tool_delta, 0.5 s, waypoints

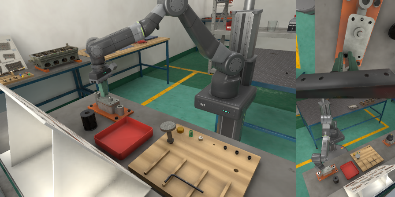R -239 391 833, 1 100 0, -43 1 -90, 13. Base. Camera 465, -3 46 89, 100 7 0

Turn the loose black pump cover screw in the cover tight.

R500499500500500439487 B500500500
